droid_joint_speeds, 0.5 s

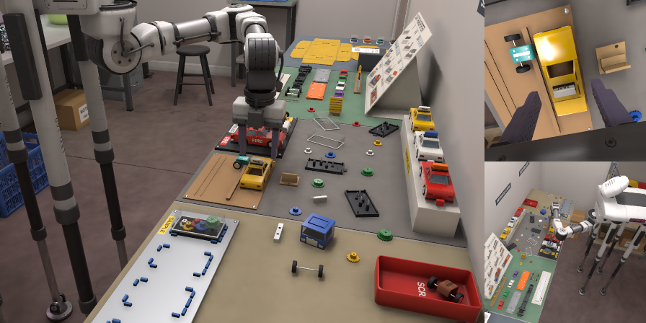R joints -40 94 87 127 85 90 17, 590 -154 875, 0 1 -100, 97 -25 0, 62. Torso joints 588. Base. Camera 560 -1042 1322, -1 88 -47, 100 1 1

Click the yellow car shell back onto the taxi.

[0.00, -0.08, 0.19, 0.01, 0.18, -0.10, -0.01, 0.44, 0.000, 0.000, 0.000, 0.000]
